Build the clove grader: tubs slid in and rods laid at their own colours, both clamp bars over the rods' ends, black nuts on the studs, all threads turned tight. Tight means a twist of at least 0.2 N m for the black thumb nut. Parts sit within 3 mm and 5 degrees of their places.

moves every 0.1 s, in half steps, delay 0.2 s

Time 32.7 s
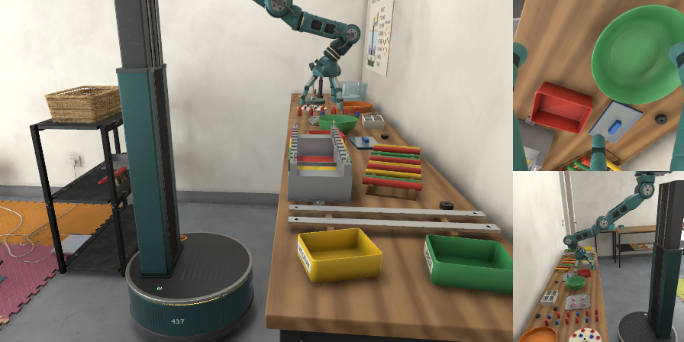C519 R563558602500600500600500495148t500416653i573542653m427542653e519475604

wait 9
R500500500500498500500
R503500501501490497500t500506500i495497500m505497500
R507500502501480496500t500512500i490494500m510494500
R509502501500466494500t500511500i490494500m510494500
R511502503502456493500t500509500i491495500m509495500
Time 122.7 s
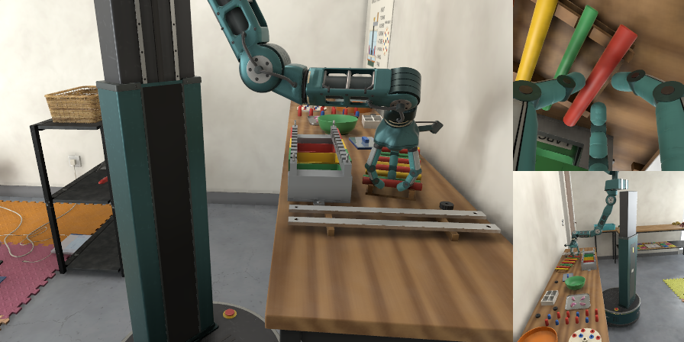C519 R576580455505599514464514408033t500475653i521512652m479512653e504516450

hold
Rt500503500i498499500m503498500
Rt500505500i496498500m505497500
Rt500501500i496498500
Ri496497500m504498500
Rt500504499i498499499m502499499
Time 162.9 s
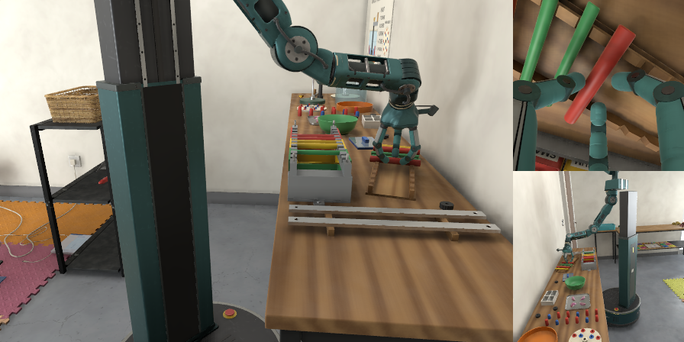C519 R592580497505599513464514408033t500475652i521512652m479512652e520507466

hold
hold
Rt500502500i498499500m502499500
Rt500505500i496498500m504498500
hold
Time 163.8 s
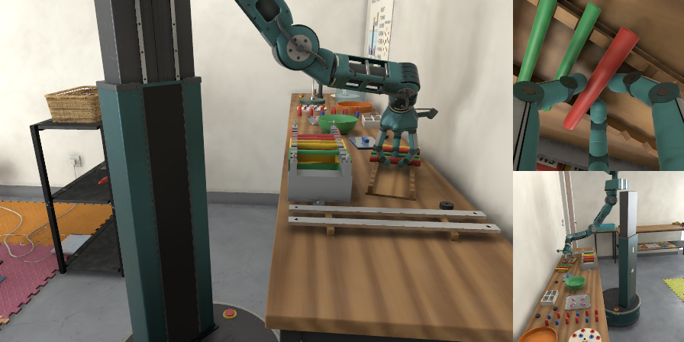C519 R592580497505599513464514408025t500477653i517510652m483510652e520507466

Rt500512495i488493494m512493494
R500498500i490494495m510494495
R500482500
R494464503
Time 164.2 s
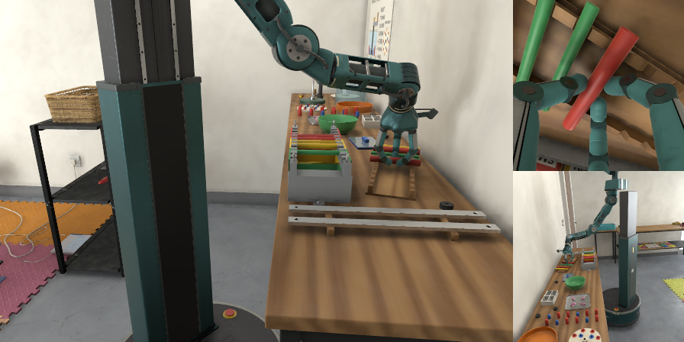C519 R592580497505599513464514408018t500478652i513507650m487507650e520507466

R474450513495496502500
R450444527488492505500
R431440537485490506500
R418440543483488506500
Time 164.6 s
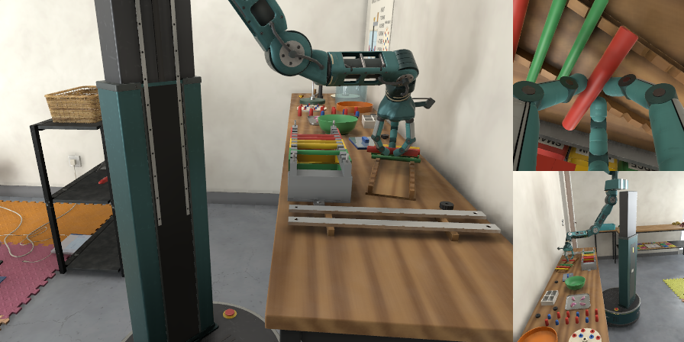C519 R585569501503600508468508406017t500478652i512507650m487507650e514511468

R409452547479486509500
R405466550477486508500
R402482552475486507500
R399492553475484507500
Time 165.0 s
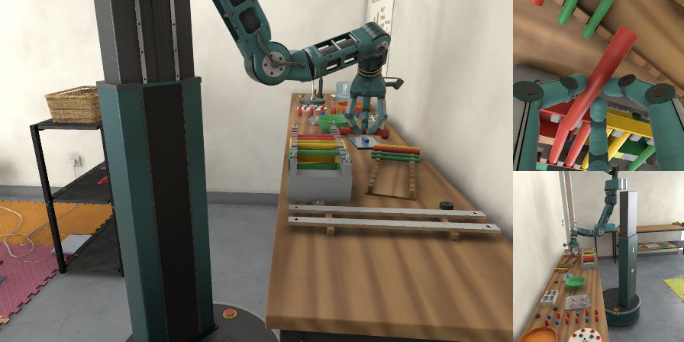C519 R565560510499600492477492403017t500478652i512507650m488507650e503516473

R405498550478486506500
R418500543481488505500
R438504532486490504500
R456508521490494501500
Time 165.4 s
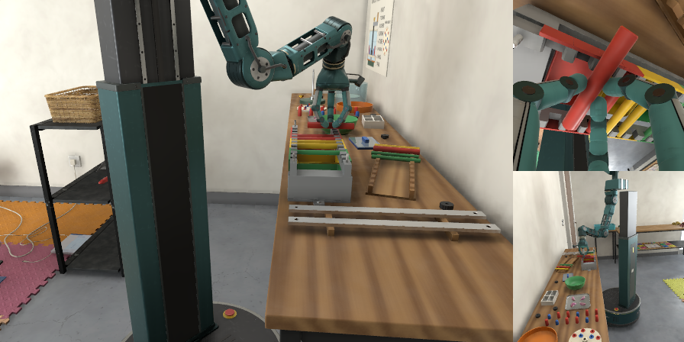C519 R545559519497597476487476404017t500478652i512507650m488507650e494518479

R478504511495496502500
R494500503499498502500
hold
hold
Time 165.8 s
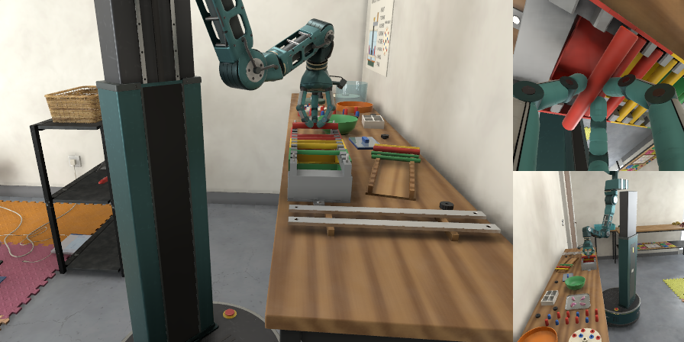C519 R541560521497596472490472404017t500478652i512507650m488507650e492519480

R500514500
R499526502
R499530502
R500526500
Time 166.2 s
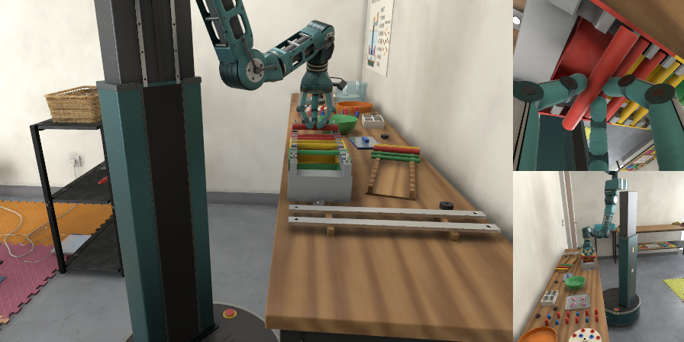C519 R541563521497596473490472404017t500478652i512507650m488507650e492519480

hold
R500504500
R500500500
hold
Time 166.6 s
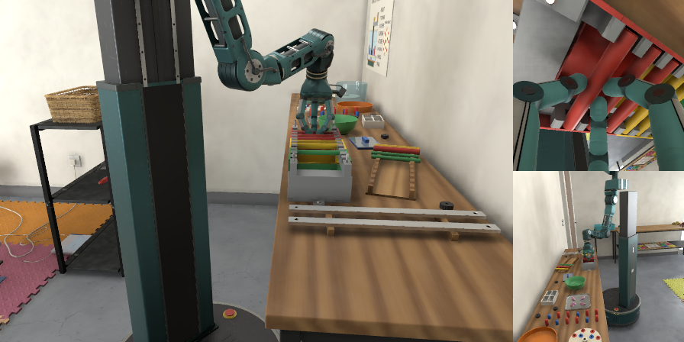C519 R541566521497596473490473404017t500478652i512507649m488507650e491519479

hold
Rt500508497i497498498m503498498
Rt500502499i504502501m496502501
R501498503t500498500i509505503m491505503
Rt500498500i510506503m491505503
R501498503t500498500i509505502m492505502
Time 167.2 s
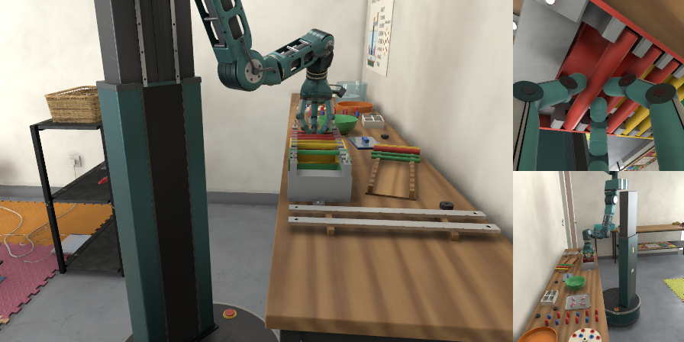C519 R541566522497596473490473404026t500477652i517510651m483510651e491519479

R499496502i504502501m497502501
R499486502
R500472500
R500456500i499499500
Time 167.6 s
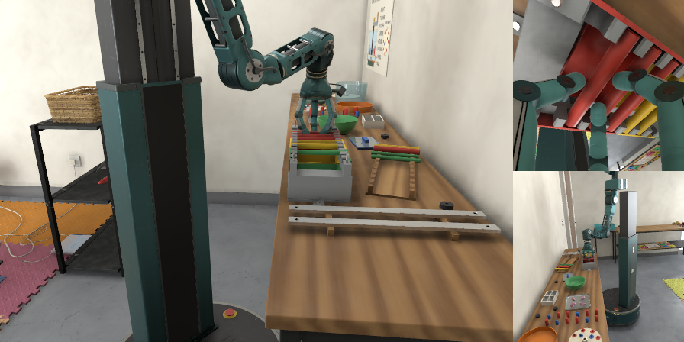C519 R541564522497596473490473404035t500475652i523513653m478513653e491519480

R500448500
R500452500
R500464500
R500480500
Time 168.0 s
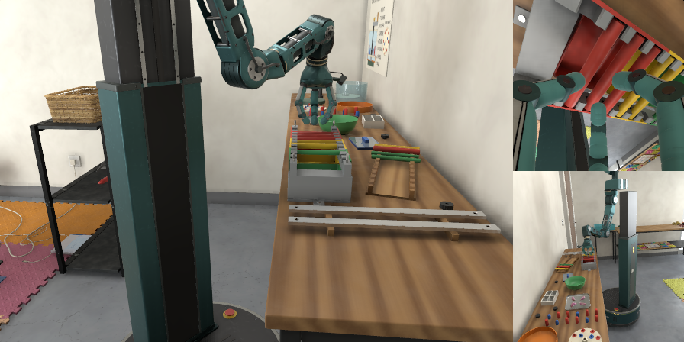C519 R541555522497596473490473404034t500475652i522513653m478513653e493518481

hold
hold
hold
B504500500
B517500500
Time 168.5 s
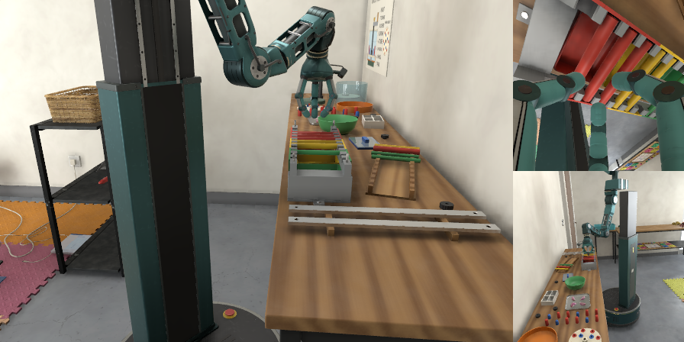C519 R541553522497596473490473404034t500475652i522512653m478513653e494518482

B533500500
B544500500
B545500500
B538500500
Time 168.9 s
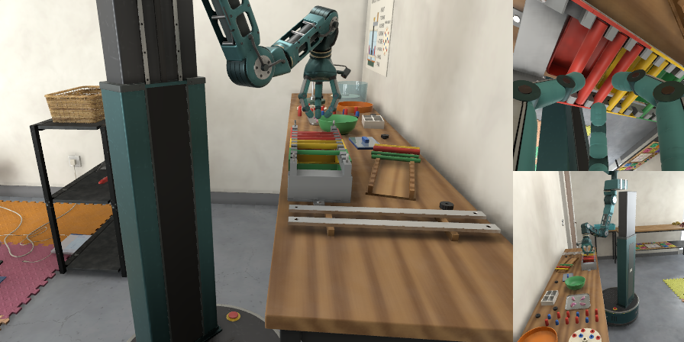C519 R547552516497596472490472405034t500475652i522512653m478513653e502518474

B524500500
hold
R490498510
hold
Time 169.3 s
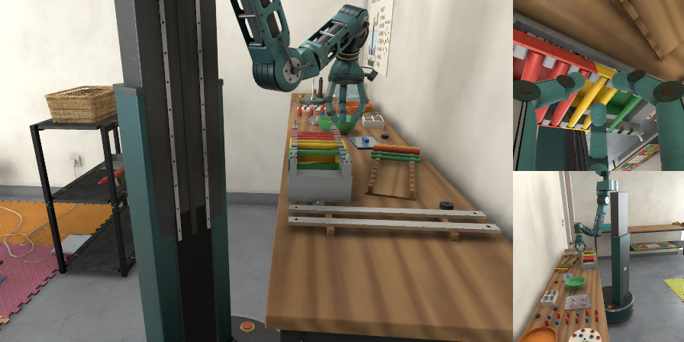C519 R559553504496596473490473404034t500475652i522512653m478513653e511518465

hold
hold
hold
hold
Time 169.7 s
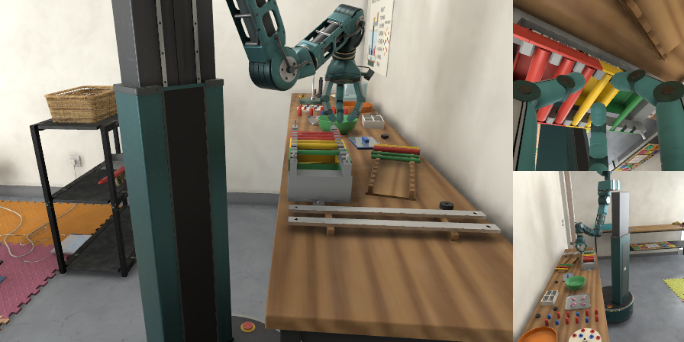C519 R557553506497596473490473404034t500475652i522512653m478513653e510518466

hold
R512506502503504499500t500502500i498499500m503498500
R535514499508508498500i498499499m503498499
R562524496515512497500t500505498i493496497m508496497
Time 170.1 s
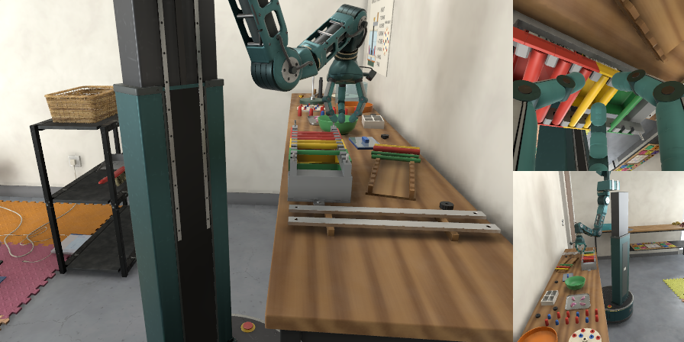C519 R557553506497596473489473404034t500475652i522512653m478513653e511517466

R580532497518514496500t500501500i499500500m501499500
R593538498521518496500t500503499i496498499m505497498
R601540500523520492500t500500501i501501501m499501501
R597540500523518492500t500502499i498499499m503498499
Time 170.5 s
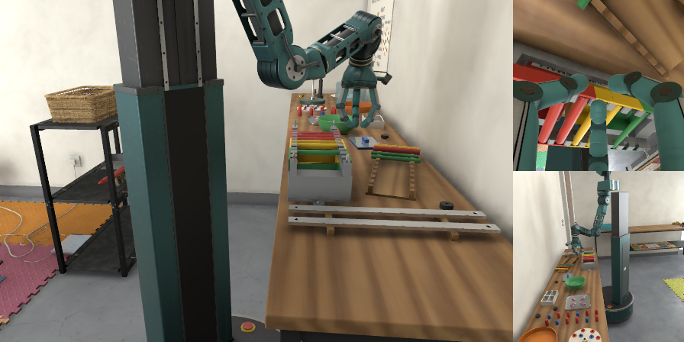C519 R571559506496599484480483403025t500478652i518510651m483510652e517515464

R586536498521516491500t500505498i493496497m507496497
R567528499516514493500t500500501i501501501m498501501
R547518499510510494500
R523508499
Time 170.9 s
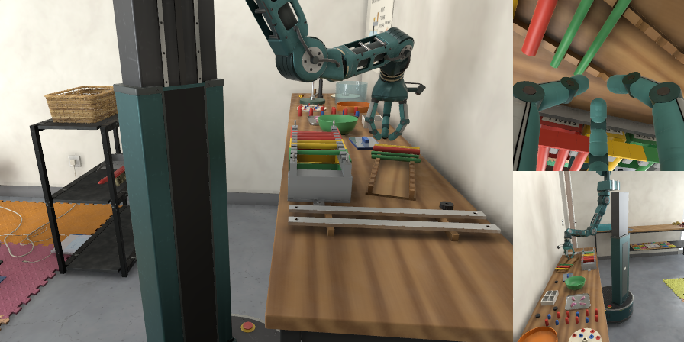C519 R592567506500600500466500406016t500482651i514508650m487507650e526511463

hold
R499500502501500498500
hold
R500504500503500499500
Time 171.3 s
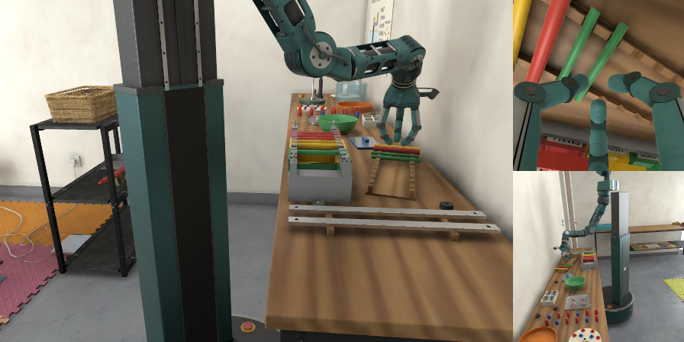C519 R595569506501600503464503407025t500479653i518510652m482510652e528510463

R499518497506500497500
R498532495512500495500
R498542496514500496500
R500542496512500495500
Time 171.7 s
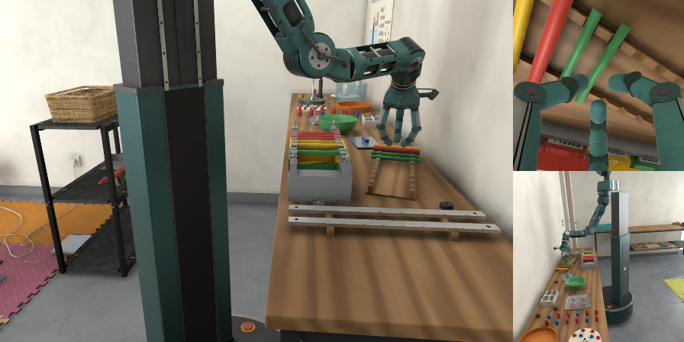C519 R595571506503600506464507407025t500479653i518510652m482510652e526512461

R501538498
R500532500
R500518500
R500506500
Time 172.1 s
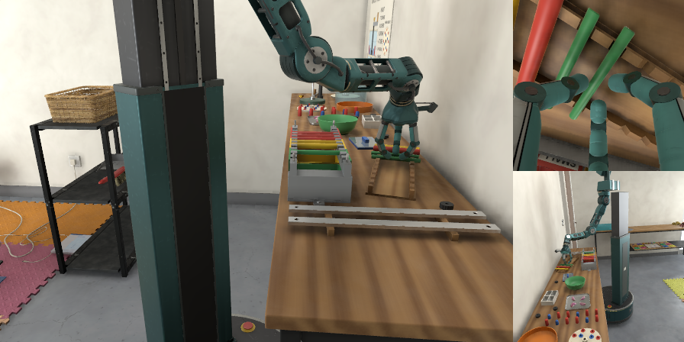C519 R596580506505599513464514408025t500479653i518510652m482510652e526512460

hold
hold
Rt500506500i496498500m504498500
hold
Rt500506500i496498500m504497500
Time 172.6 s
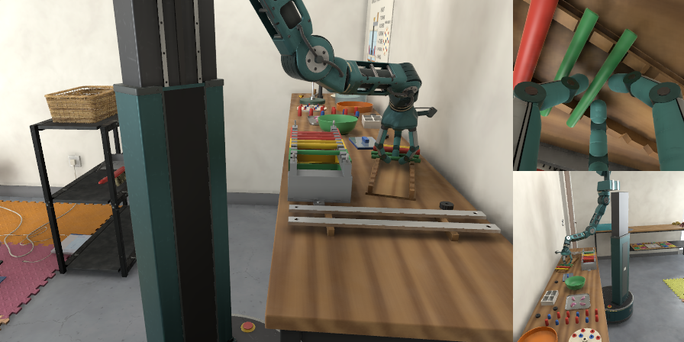C519 R596581506505599513464514408025t500479653i518510652m482510652e526512460

Rt500500499i496498500m504497500
Rt500505497i497498498m504498498
Rt500509496i492495495m508495495
Rt500513494i488493492m512493492
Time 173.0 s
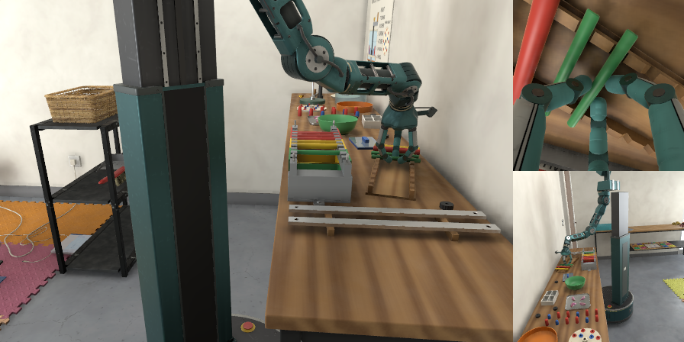C519 R596581506505599513464514408017t500482653i514508653m486508653e526512460

Rt500513494
R500490500
R498472499i492495496
R484456491500498500500
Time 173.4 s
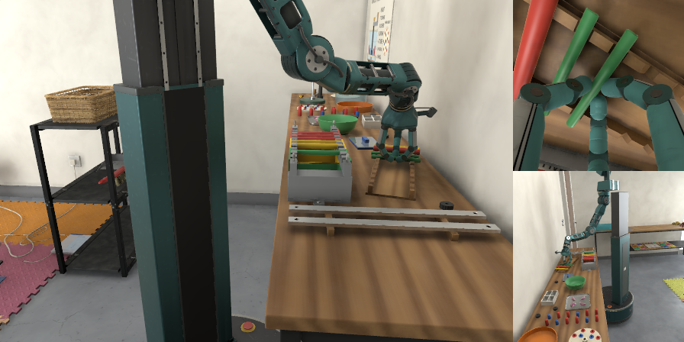C519 R596580506505599513464514408010t500483653i510506649m490506650e526512460

R457450474499496502500
R434448458496492502500
R418450447495490502500
R411452443495490502500
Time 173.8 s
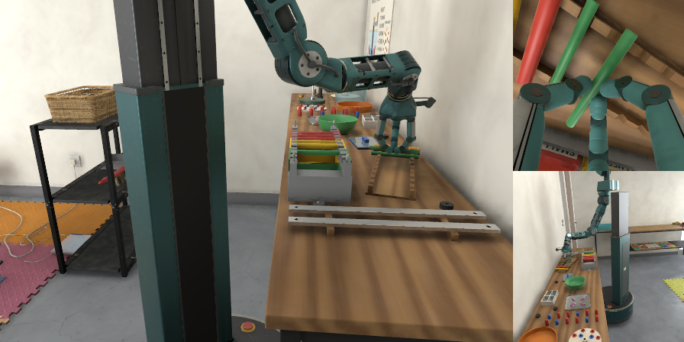C519 R588570501504599512467512406009t500483653i509505649m491505649e517517456

R407456441494488503500
R406466438494488503500
R404482439494488503500
R400494437493488505500
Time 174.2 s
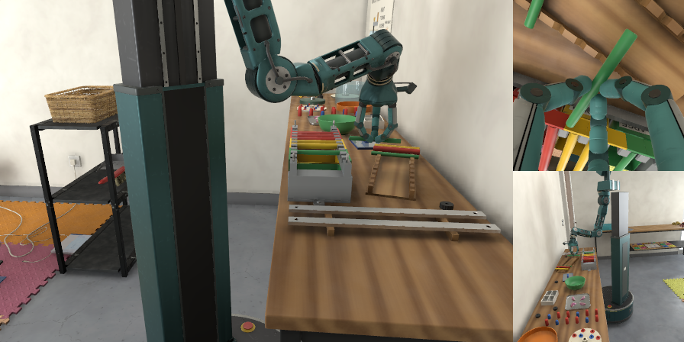C519 R568561488503600508475509404009t500483653i509505649m491505649e501523449

R398500436491486504500
R404502439492488502500
R411502443495488502500
R427502454496490502500
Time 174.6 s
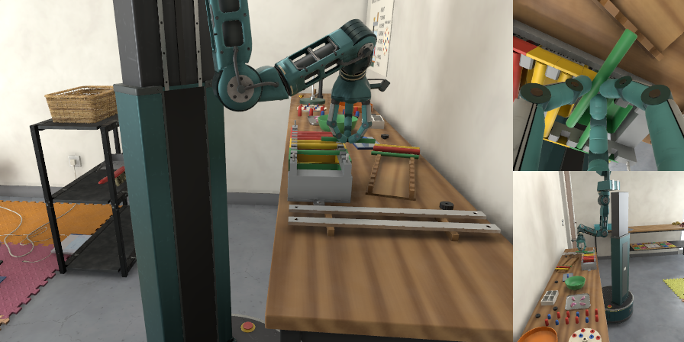C519 R549560476501600504483504402009t500483653i509505649m491505649e482524444

R447502468496494502500
R468502480496496502500
hold
R498500499
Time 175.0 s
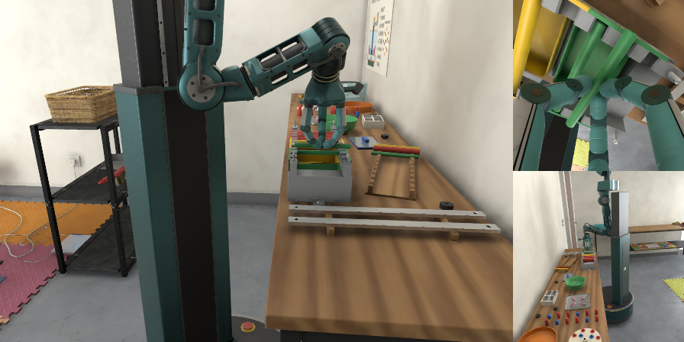C519 R535560466500600501489501401009t500483653i509505649m491505649e470523444

hold
hold
R503512499
R504524498
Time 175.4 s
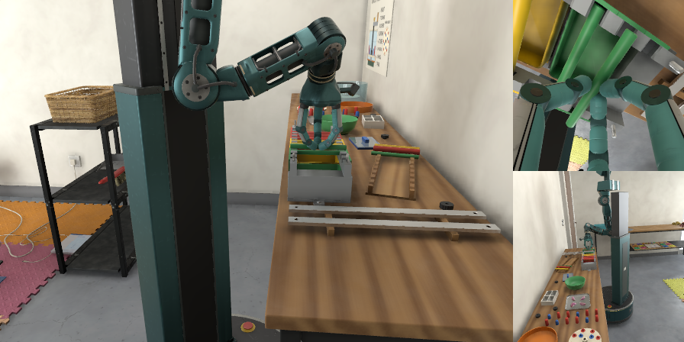C519 R535560466500600500489500401009t500483653i509505649m491505649e470523444

R501528498
R501524498
R500514500
hold
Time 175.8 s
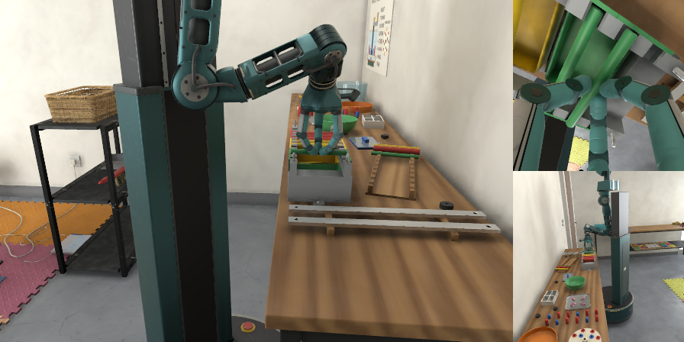C519 R535565466500600500489500401009t500483653i509505649m491505649e469523444

R500500500499500497500
hold
hold
R500498500t500513494m507496496
